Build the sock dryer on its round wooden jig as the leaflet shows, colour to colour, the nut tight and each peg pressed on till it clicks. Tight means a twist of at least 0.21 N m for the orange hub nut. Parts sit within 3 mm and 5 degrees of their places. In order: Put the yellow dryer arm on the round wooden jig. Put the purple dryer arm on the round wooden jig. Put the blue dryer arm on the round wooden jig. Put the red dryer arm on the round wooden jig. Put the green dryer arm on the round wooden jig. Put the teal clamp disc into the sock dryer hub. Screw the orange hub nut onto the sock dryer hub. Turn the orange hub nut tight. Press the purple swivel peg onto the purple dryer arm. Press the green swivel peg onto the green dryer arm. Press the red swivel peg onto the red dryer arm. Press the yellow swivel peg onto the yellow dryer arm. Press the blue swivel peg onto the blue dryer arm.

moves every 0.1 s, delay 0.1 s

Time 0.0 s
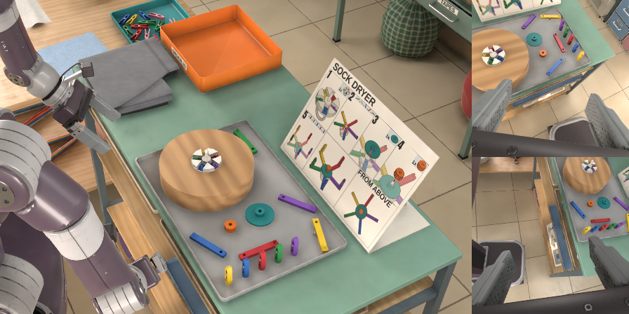C545 R457757437495573568586469540094e432652400 L434763534569573495492501400094e388656514

hold
B502503502
B508510505
B517519510
R502500505 B525528516
B531536520
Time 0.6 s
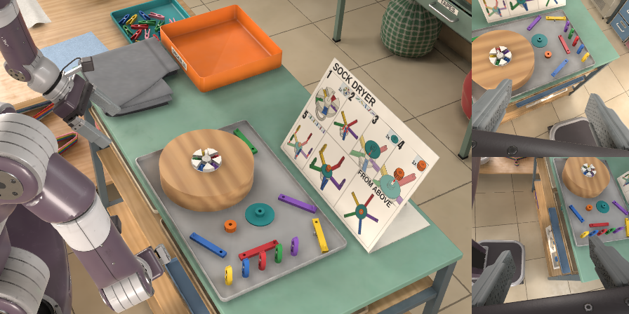C545 R459757444493573568585468542094e435652406 L434762541569572497494501400094e389656519

B535542523
L500500502 B538546525
B540548526
B540548526
B537545525
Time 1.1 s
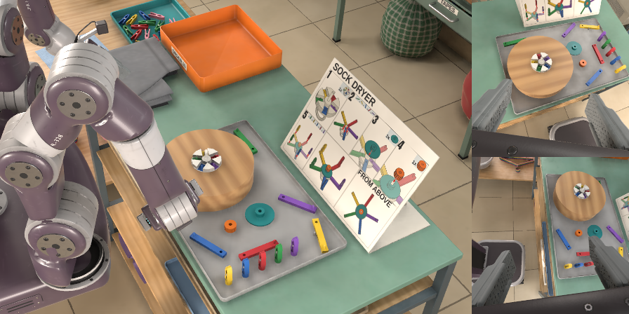C545 R470757483487573567581469550094e449652440 L436763577569573503504501400094e393656548

B533540522
B529534519
B523526514
B514516509
B506507504
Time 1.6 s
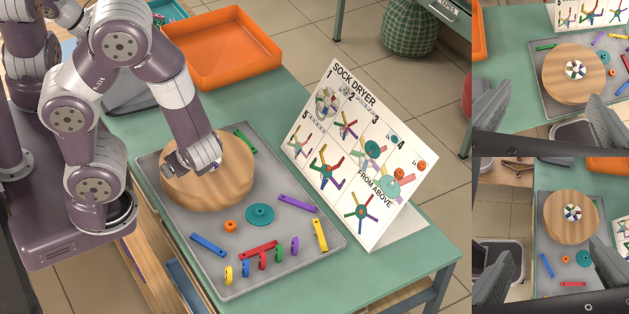C545 R476757514482574565577469556094e458652470 L435763604568573507511500401094e394656573

hold
hold
hold
hold
hold
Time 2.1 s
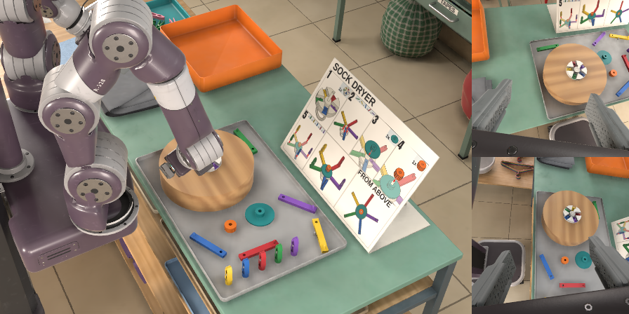C545 R476757513482573566577469556094e459652472 L435762603568573508511501401094e394656576

hold
hold
hold
hold
R500504499e500504500 L500504499e500504500
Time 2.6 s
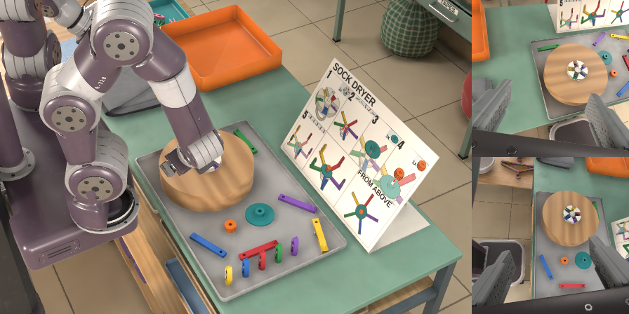C545 R476757513482573566577469556094e459652472 L435763604568573508511501401094e394656576

R500512500e500512500 L500512500e500512500
R500519501e501519500 L500519501e500519501
R500524500e504523500 L500524500e500523503
R500526499e505524500 L500526499e500525504
R500524499e502523500 L500524499e500524502
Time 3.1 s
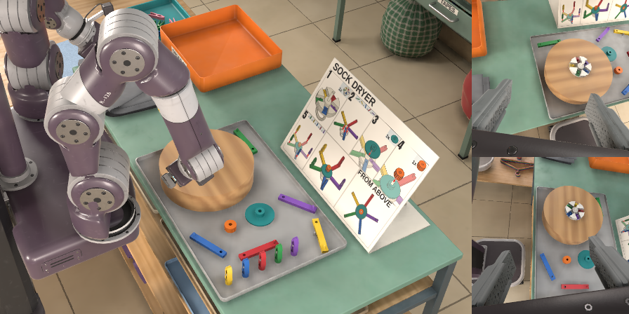C545 R476767514482573566577469556094e460659473 L435772604568573508511501401094e394664577

R500518500e496520500 L500518500e500520497
R500511500e492515500 L500510500e500513493
hold
hold
hold
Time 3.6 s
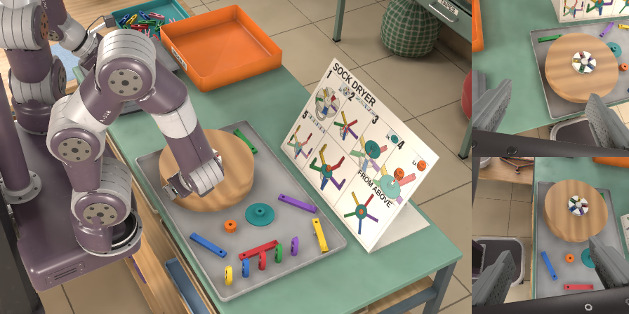C545 R476773514482573566577469556094e458669472 L435779604568573508511501401094e394673575

hold
hold
R508504501497501500460
R518509502494503501460
R530515504490505501460
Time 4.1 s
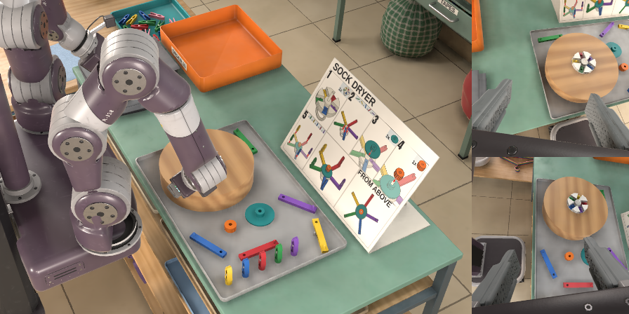C545 R478775514482575563578471556067e460669473 L435779604568573508511501401094e394673576

R540520505487506501480
R548523506486507501500
R552525507484509501500
R553525507483510500500
R552524507484509499500
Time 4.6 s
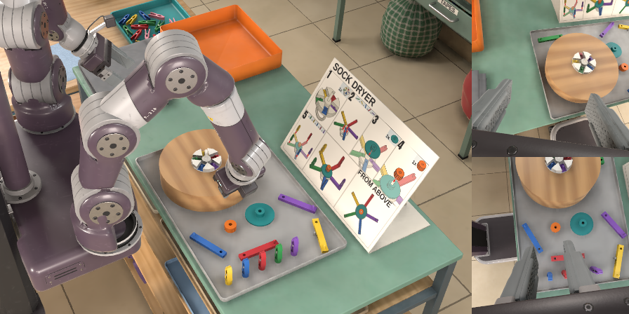C545 R502787518486589544585488551034e476675481 L435779604568573508511501401094e394673576

R553525507484510498500 L499500499
R552525507485510497500
R550525507485509497500
R548525507486509497500
R544527506487509496500
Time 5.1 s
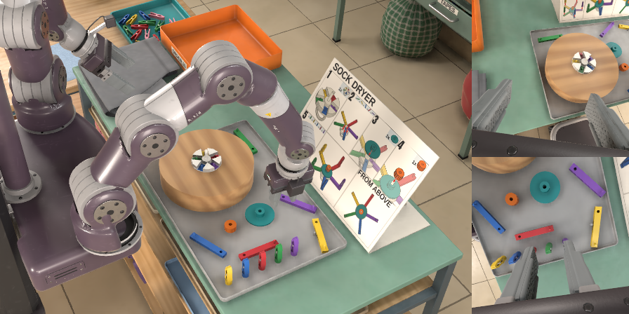C545 R530801522493598517593501537034e494689494 L435779604568573508511501401094e394673576

R541530505487509495500
R537531504488508495500
R533532503489507496500
R526535502491506496500
R520536501493505496500
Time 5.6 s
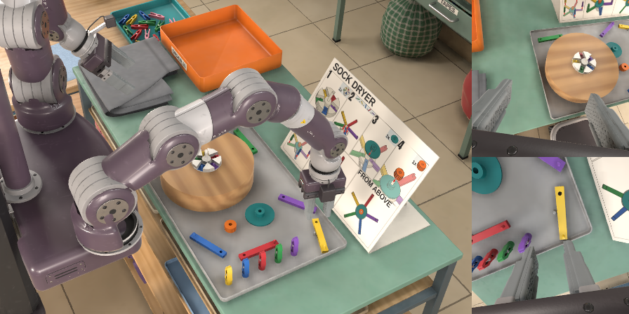C545 R551819526499600495597502522034e506711504 L435779604568573508511501401094e394673576

R512532500495503497500
R505526499497502498500
R502515499499501498500
hold
R499499499500500499500
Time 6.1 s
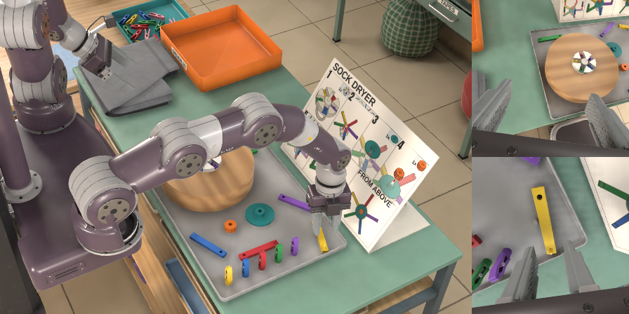C545 R556832526501599488598501518034e510729508 L435779604568573508511501401094e394673576

R499499499
R499501499
R498508500
R497515500500501499500
R498518500
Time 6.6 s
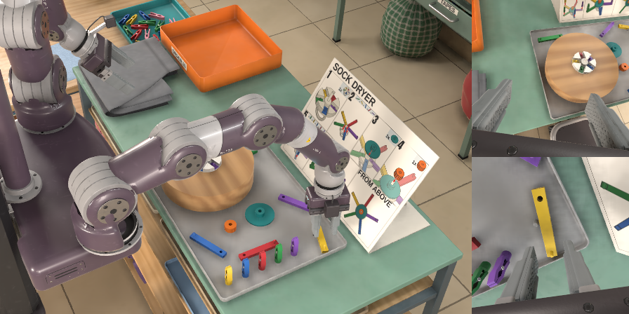C545 R555835526502599488598500517034e510730508 L435779604568573508511501401094e394673576

R499517499
R499515499500500500500
R499511499
R500505500
R499501499
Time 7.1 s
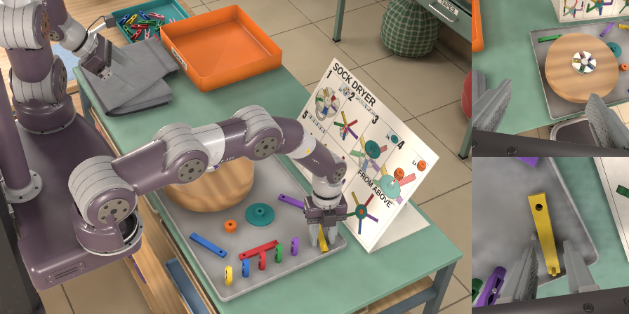C545 R555843526502599488599500517034e510738509 L435779604568573508511501401094e394673576

hold
hold
hold
R499499499500500500466
hold
hold
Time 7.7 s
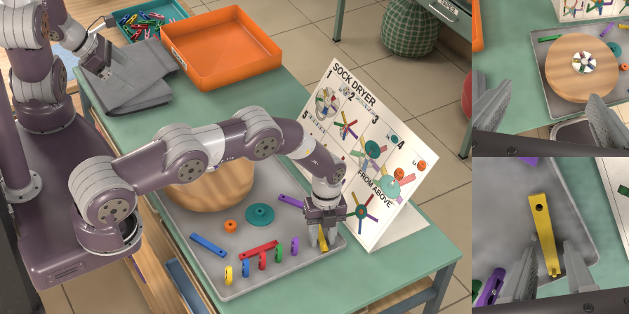C545 R555843526502599488599500517034e510738509 L435779604568573508511501401094e394673576

hold
hold
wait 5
R498487500500493501500
R496475502501486502500
R490470508501478503500
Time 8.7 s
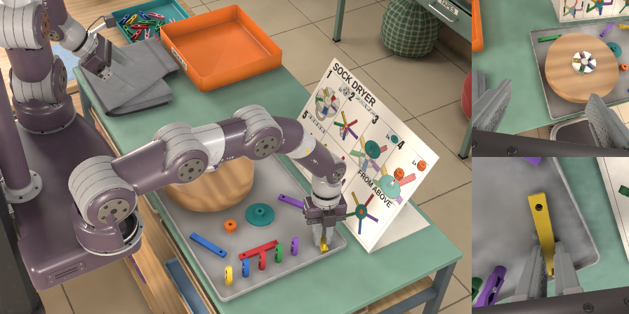C545 R555841526503599488598500521015e510736509 L435779604568573508511501401094e394673576

R485469514502471503500
R479472520502469504500
R475476524501469504500
R472479527501468504500
R470481530502468503500
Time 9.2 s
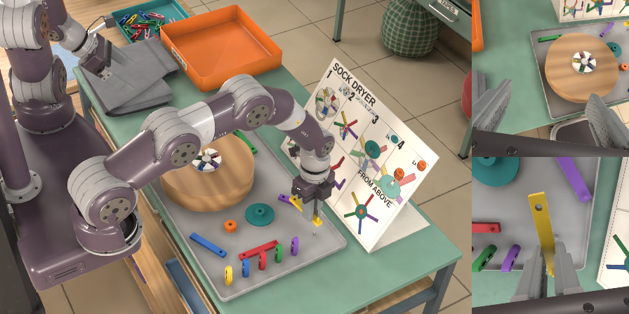C545 R546826535503600492574503567015e504720513 L435779604568573508511501401094e394673576

R469482531503468503500
R468481530502468503500
R469481530502468503500
R469482530502468502500
R469482531503468502500
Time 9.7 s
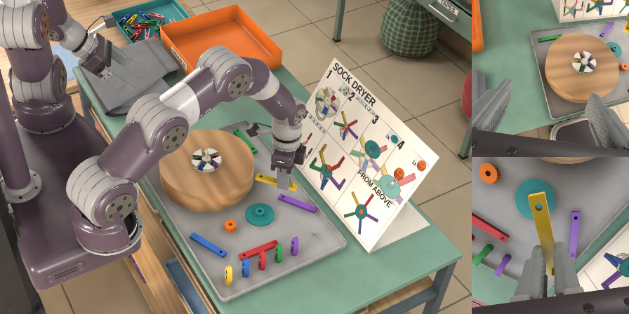C545 R529816551502600496522503597015e493709520 L435779604568573508511501401094e394673576

R469482531503469502500
R469482530502469501500
R469483530502468501500
R469484530503468501500
R469485530503468500500
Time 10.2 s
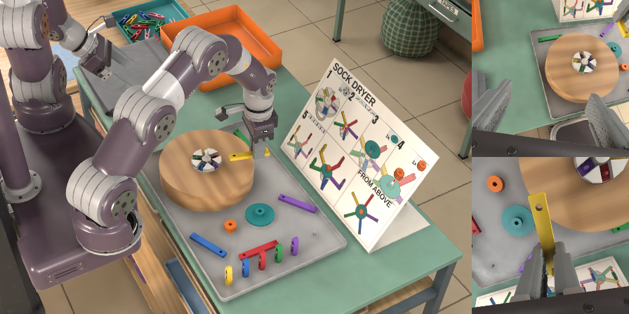C545 R512807568501600501462500593015e482703527 L435779604568573508511501401094e394673576

R470487529502468500500
R471489529502469500500
R471493529503469499500
R470496528503469499500
R470500528503468499500
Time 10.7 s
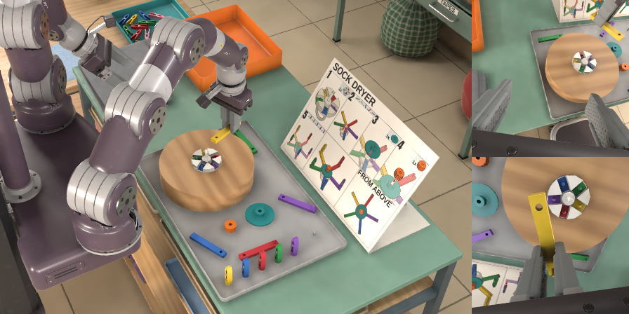C545 R496801585500600505416497554015e471702533 L435779605568573508511500401094e394673576

R472506527504468499500
R474516524504470498500
R477524522503473498500
R483531516502478498500
R489536510502484498500
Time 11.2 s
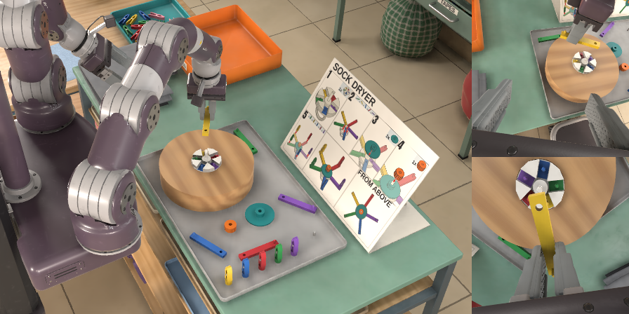C545 R480807600499600509400499499015e464710540 L435779604568573508511501401094e394673576

R494534504502490499500
R497528501502495500500
R500515499
R501504498501500500500
R500500498
